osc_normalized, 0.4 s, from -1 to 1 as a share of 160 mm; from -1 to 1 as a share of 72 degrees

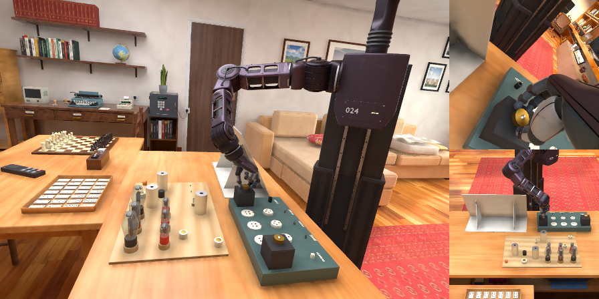R 275 -314 909, 1 0 -100, -53 85 -1, 20, tips 3 22 103, 22 51 105, 2 57 105, -8 34 49, -18 34 44. Base. Camera 1006 -31 1259, -85 -44 -28, -48 87 8

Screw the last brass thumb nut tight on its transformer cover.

[0.003, 0.002, 0.000, -0.002, 0.001, 0.237, 0.30, 0.045, 0.012, 0.010, -0.013, 0.022, 0.007, 0.018, -0.012, 0.000, 0.001, 0.000, 0.033, 0.004, -0.013, 0.031, 0.000, 0.000, 0.000]
